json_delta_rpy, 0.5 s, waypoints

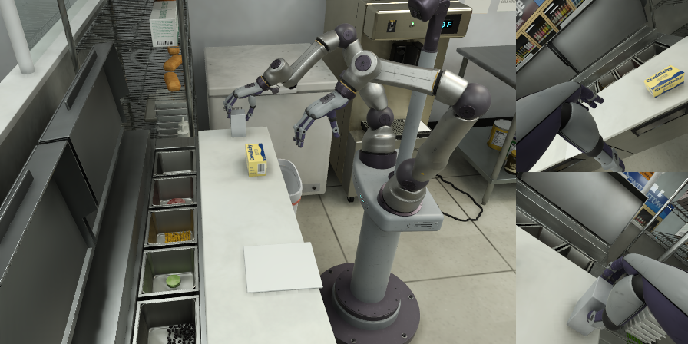R 620 -174 217, 26 7 -96, 96 9 27, 58, tips 17 17 137, 26 92 138, 5 91 138, -15 91 134. L 375 272 370, 0 0 -100, -98 -21 0, 106, tips 17 12 136, 28 -115 137, 5 -116 138, -18 -116 134. Camera 593 1391 1008, -3 -82 -56, -100 3 0

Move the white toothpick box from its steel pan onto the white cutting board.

{"right": {"position": {"x": 0.5, "y": 0.2, "z": -0.8}, "rotation": {"roll": 0.0, "pitch": 0.1, "yaw": 0.0}, "grip": 0.71, "thumb": {"thumb_x": 0.0, "thumb_y": -13.4, "thumb_z": 0.1}, "index": {"index_x": 1.2, "index_y": 10.1, "index_z": 0.0}, "middle": {"middle_x": 0.0, "middle_y": 10.0, "middle_z": 0.0}, "ring": {"ring_x": -1.2, "ring_y": 9.8, "ring_z": 0.0}}, "left": {"position": {"x": 0.1, "y": 0.0, "z": -0.1}}}
